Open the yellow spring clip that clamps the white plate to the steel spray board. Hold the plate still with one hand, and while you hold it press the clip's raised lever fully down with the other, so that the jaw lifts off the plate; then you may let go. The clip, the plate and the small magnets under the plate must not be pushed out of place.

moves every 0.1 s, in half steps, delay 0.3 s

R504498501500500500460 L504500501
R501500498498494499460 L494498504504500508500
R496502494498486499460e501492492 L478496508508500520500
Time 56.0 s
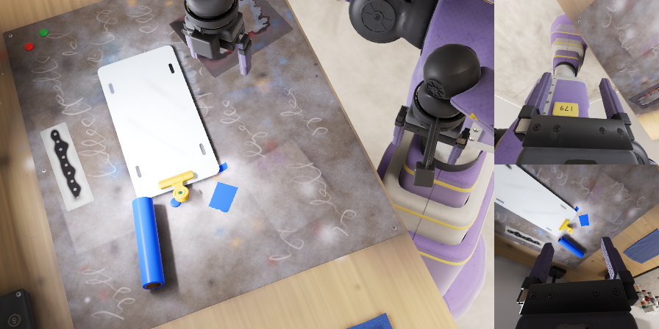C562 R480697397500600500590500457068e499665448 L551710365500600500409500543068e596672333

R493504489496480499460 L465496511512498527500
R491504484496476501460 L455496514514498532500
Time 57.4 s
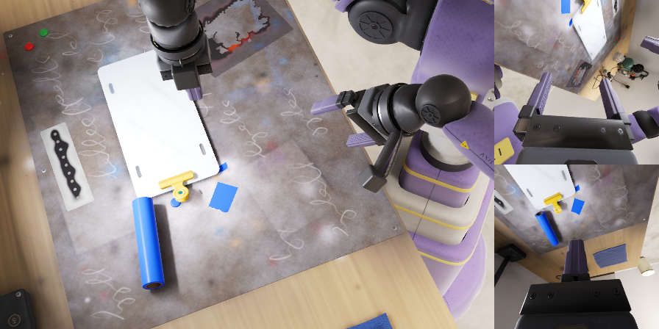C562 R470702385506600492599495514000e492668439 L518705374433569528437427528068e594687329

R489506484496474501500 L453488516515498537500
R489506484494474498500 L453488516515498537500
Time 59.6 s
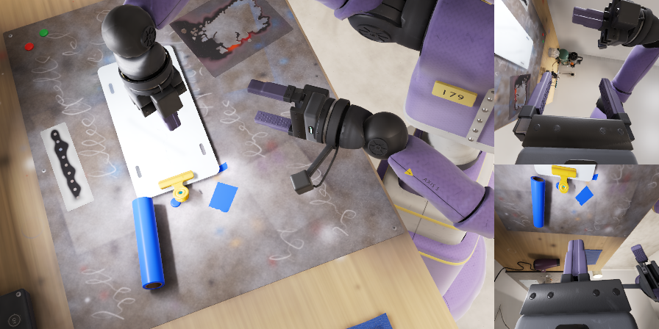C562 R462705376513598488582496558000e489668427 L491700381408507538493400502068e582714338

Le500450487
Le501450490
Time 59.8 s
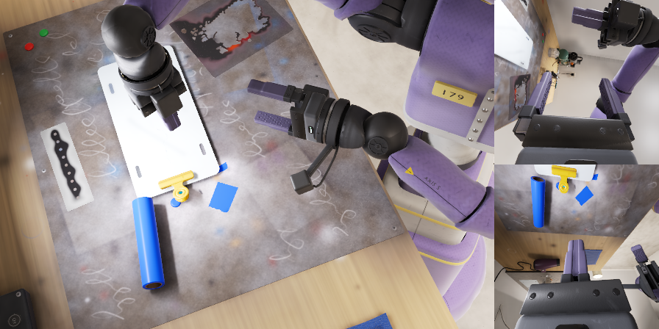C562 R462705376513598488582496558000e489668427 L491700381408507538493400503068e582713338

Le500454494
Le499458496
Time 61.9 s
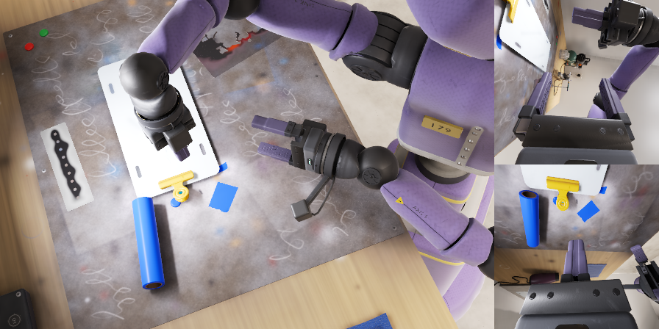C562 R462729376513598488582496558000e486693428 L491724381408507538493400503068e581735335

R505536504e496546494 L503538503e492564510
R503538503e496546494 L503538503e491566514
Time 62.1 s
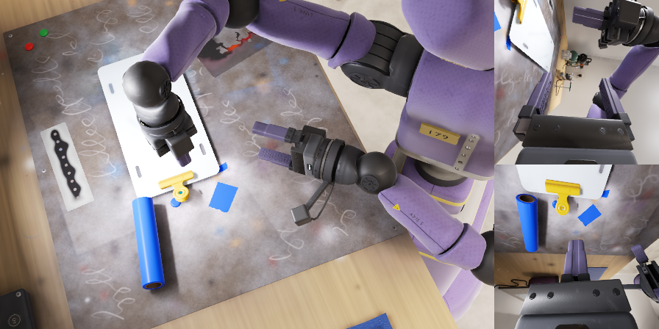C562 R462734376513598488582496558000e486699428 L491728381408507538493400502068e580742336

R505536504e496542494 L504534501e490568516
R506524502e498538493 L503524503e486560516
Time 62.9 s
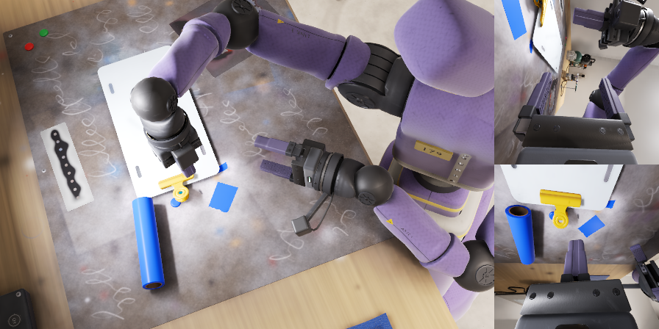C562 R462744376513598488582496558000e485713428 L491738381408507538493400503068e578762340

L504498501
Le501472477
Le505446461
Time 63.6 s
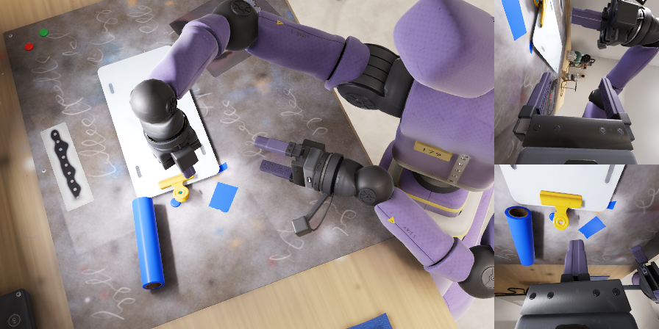C562 R462744376513598488582496558000e485713428 L491738381408507537493400502068e579756335

hold
hold
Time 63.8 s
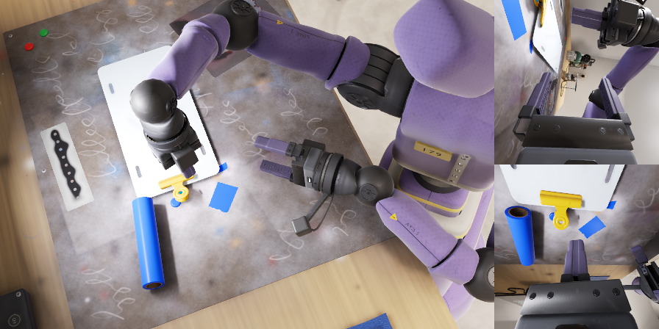C562 R462744376513598488582496558000e485713428 L491738381408507538493400502068e579750332

hold
R499498497 L483496507
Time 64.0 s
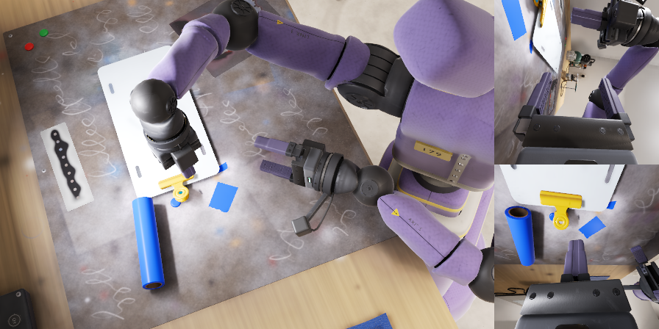C562 R462744376513598488582496558000e485713428 L491738381408507538493400503068e580745330

R494498492 L458492511
R491500489 L437492517499498502500e450474536
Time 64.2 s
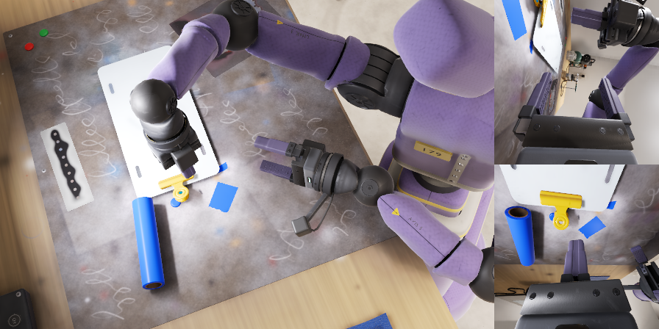C562 R462744376513598488582496558000e485713428 L491738381408507538493400503068e580744330

R491500489 L425494521e444474549
R492500491 L434498520500498500500
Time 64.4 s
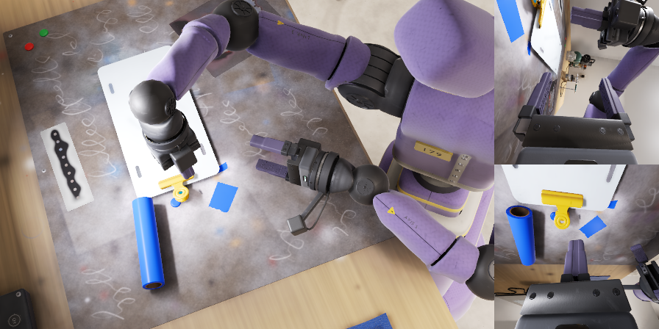C562 R462744375513598489582496558000e485712427 L488738382408507538493400502068e578744331

R496502492 L451504513500498500500
R499506496 L472514508
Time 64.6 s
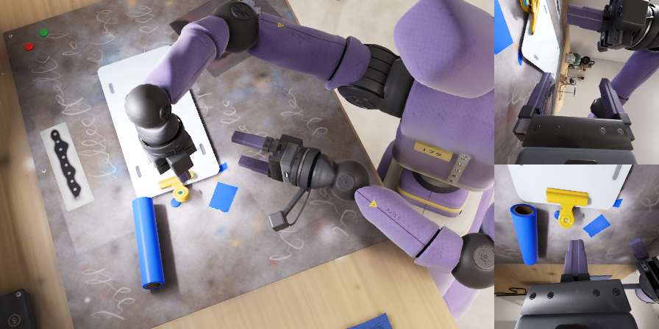C562 R460744374513598489582496558000e485711425 L480737384407507537494400503068e573741335

R501510498 L488524504
R504514501 L497532503
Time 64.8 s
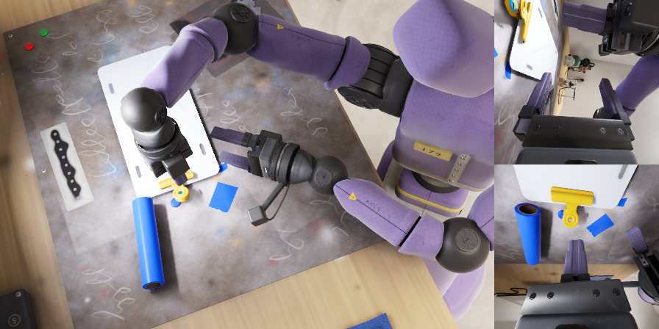C562 R459745372513598489582496558000e485710423 L472738386407507537494400503068e566738342

R506518502 L502538501
R503518503 L506532502
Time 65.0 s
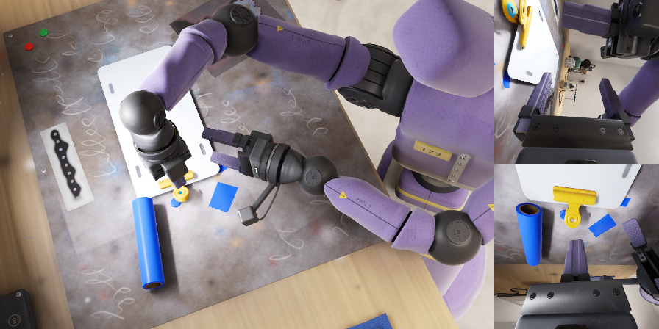C562 R458746372513598489582496558000e485710423 L470739386407507537494400502068e565739343

R503516503 L506522502
R506514502 L503516503
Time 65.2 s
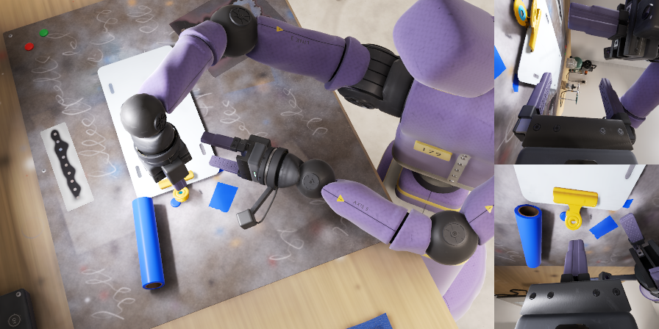C562 R458747372513598488582496558000e485710423 L469743386407507536494400503068e564742345

R506510502 L504512501
R503506503 L504508501
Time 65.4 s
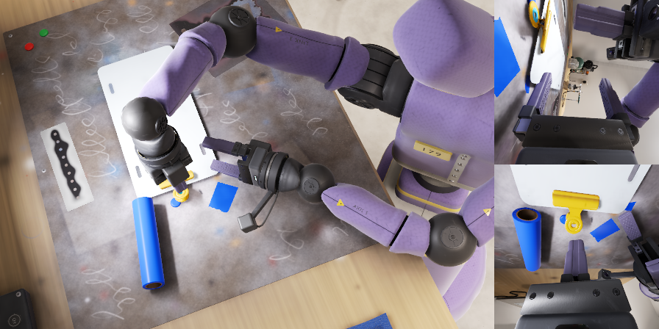C562 R458750372513598488582496558000e484711423 L470747386407507536494400503068e565745345

R503502503 L504504501
L504502501
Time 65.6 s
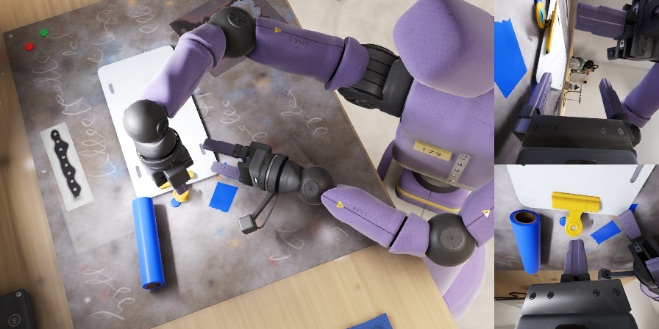C562 R458751372513598488582496558000e484713424 L470749386407507536494400502068e565748346

L504502501
hold
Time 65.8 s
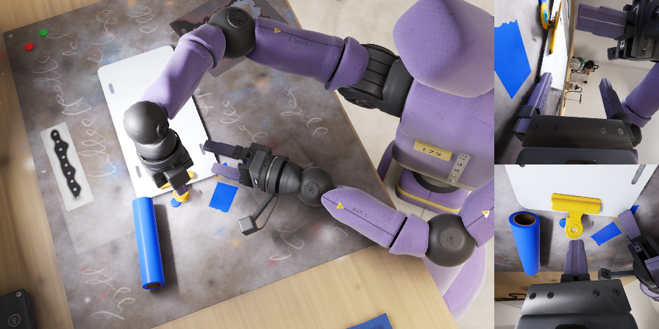C562 R458752372513598488582496558000e484713424 L470749386407507536494400502068e565748346

hold
L504500501
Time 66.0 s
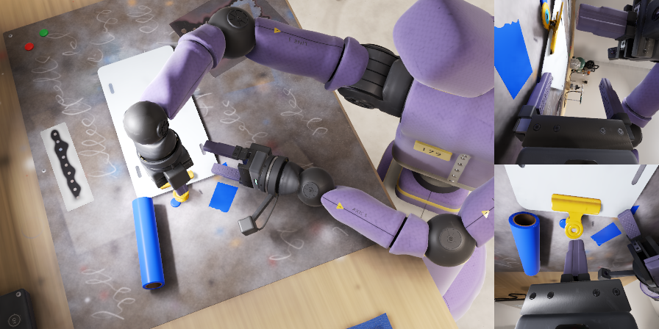C562 R458752372513598488582496558000e484713424 L470750386407507536494400503068e565748346

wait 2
R504508501
R503518503 L504500501
R503518503
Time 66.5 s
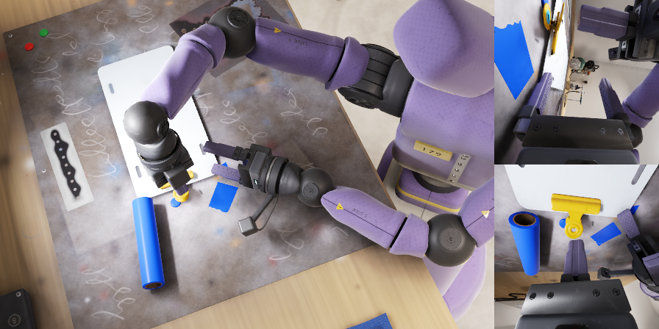C562 R458752372513598488582496558000e484713424 L470750386407507536494400502068e565749346

R504512501
R504512499
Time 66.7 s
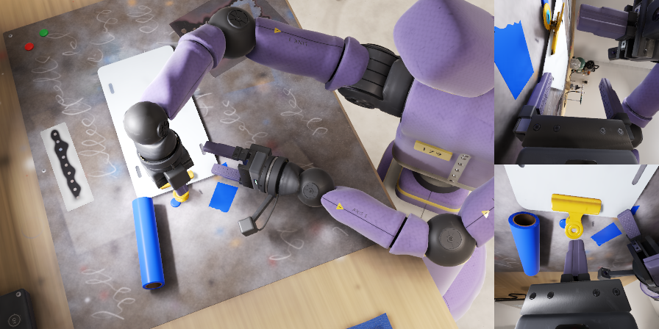C562 R458753372513598488582496558000e484714424 L470750386407507536494400502068e565749346

R506514500
R506514500
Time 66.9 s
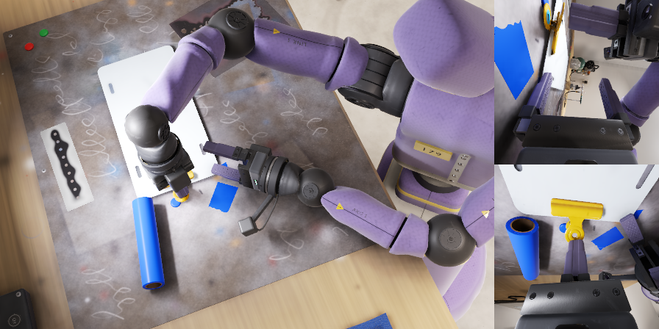C562 R458755372513598489582496558000e483714424 L470750386407507536494400502068e565749346

R506512502500500500500
hold
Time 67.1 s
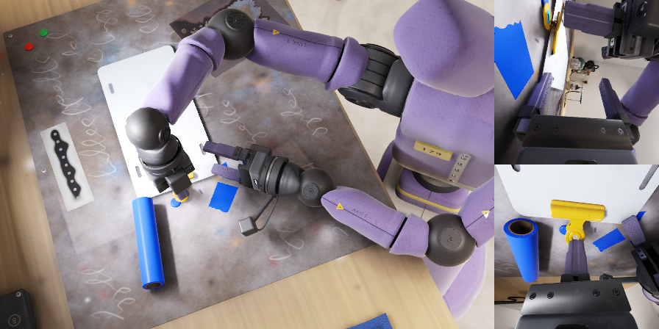C562 R458756371513598488582496558000e483715424 L470750386407506536494400502068e565749346

hold
R503506503
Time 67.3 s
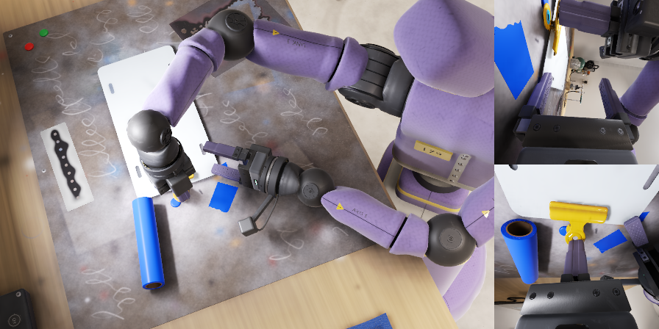C562 R458757371513598488582496558000e483715424 L470750386407506536494400502068e565749346

hold
hold
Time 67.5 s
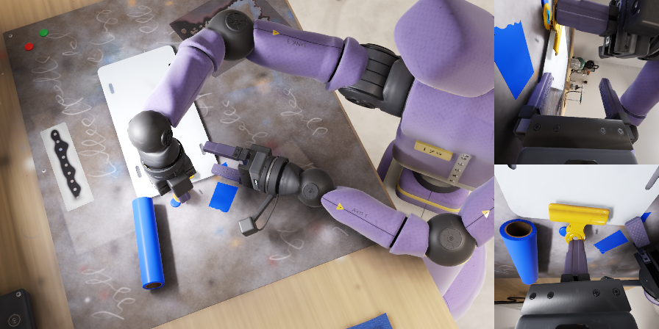C562 R458758371513598488582497558000e483715425 L470750386407506536494400502068e565749346

R503508503
R505510504
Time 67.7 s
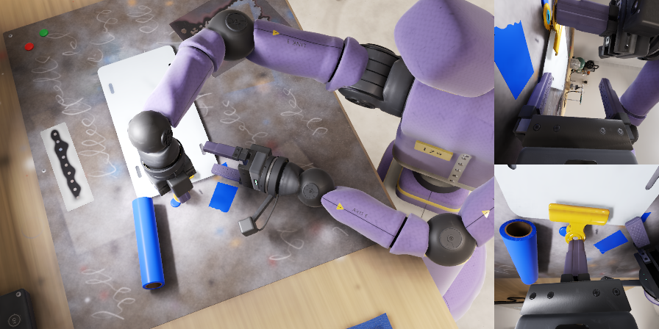C562 R458758371513598488582497558000e483715424 L470750386407506536494400502068e565749346

R505510504
R503510503
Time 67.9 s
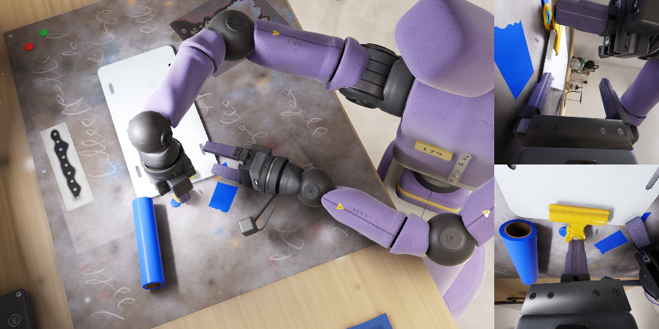C562 R458758371513598488582497558000e483715424 L470750386407506536494400502068e565749346

hold
R503508503
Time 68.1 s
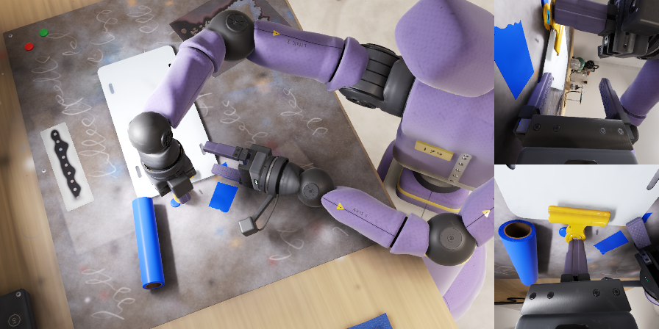C562 R458758371513598488582497558000e483715424 L470750386407506536494400502068e565749346

hold
R505508504
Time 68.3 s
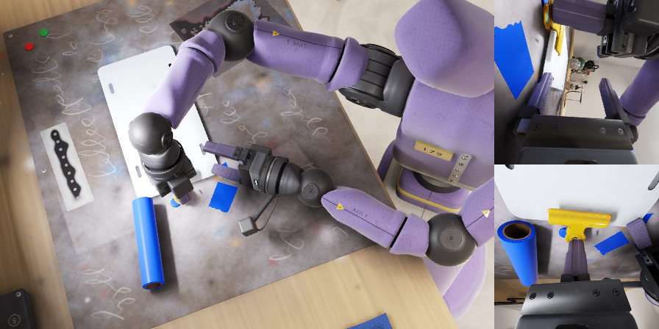C562 R458759371513598488582497558000e483716424 L470750386407506536494400502068e565749346

hold
hold
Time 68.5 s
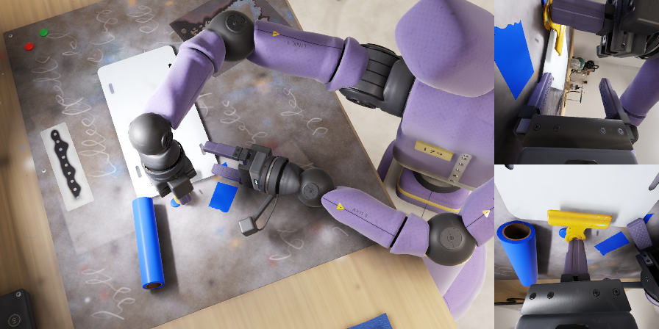C562 R458759371513598488582496558000e483716424 L470750386407506536494400502068e565749346

R503502505
R503498505
R502496507
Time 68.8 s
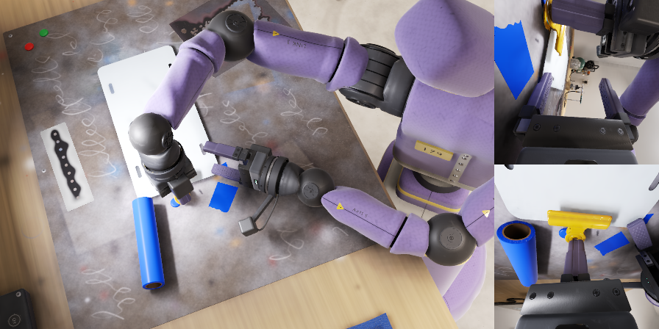C562 R458759371513598488582497558000e483716424 L470750386407506536494400502068e565749346

R502496507
R504492508
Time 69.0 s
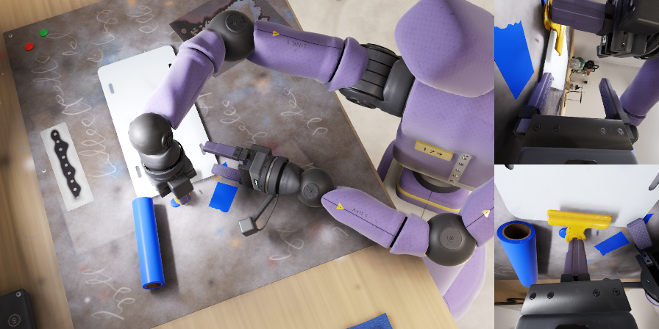C562 R458759371513598488582496558000e483715424 L470750386407506536494400502068e565749346

R504484508 L504498501
R502470507 L504482501
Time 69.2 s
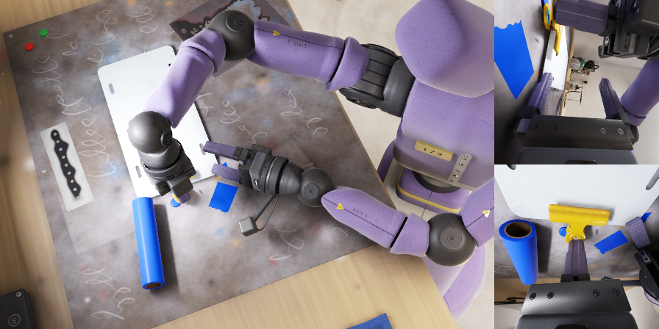C562 R458757371513598488582497558000e483715424 L470750386407506536494400502068e565749346

R503454505 L504462501
R506430508 L508436501
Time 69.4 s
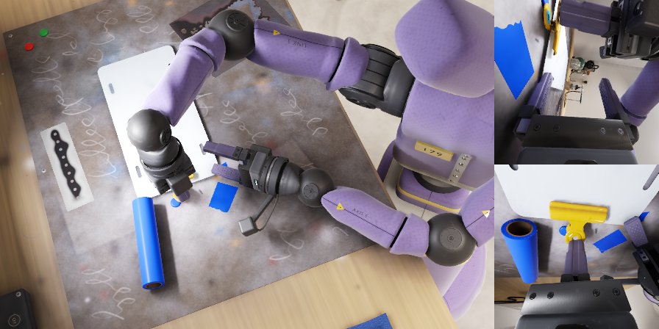C562 R458757371513598488582497558000e483715425 L470750386407506536494400502068e565749346

R506414515500500500540 L515418499
R511412529500500500540 L530414493e510430476
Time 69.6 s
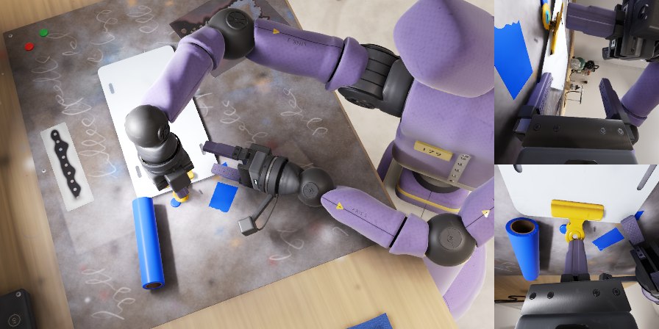C562 R458753372513598488582496558000e484713424 L469747386407507536494400503068e565745345

R514422545500500500540 L547422486e527436465
R519444557500500500540e514484526 L561442481e539456458
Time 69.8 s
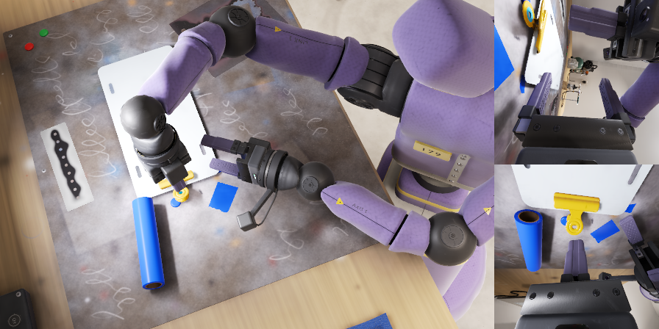C562 R458747373513598488582496558000e485711424 L470742386407507536494400503068e565742345

R522464560502500501540e514490534 L565462477
R520478549e511496529 L553478482
